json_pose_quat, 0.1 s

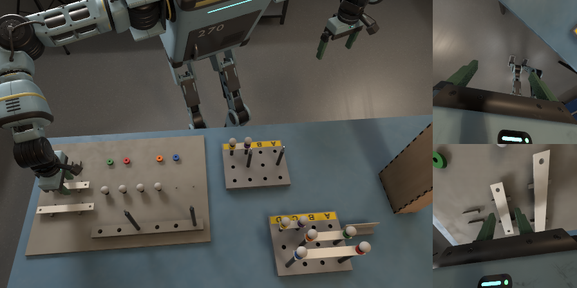R 319 -655 39, -2 1 -100, 93 -37 -2, 42. L 332 300 229, 0 0 -100, 0 -100 0, 110. Base. Camera 881 -406 923, -47 23 -85, 44 90 0
{"right": {"position": [0.319, -0.655, 0.039], "rotation": [0.007, -0.826, -0.563, 0.006], "gripper": 0.042}, "left": {"position": [0.332, 0.300, 0.229], "rotation": [0.000, 1.000, 0.000, 0.000], "gripper": 0.110}, "base": [0.000, 0.000, 0.000]}

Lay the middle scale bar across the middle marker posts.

{"right": {"position": [0.319, -0.655, 0.032]}}
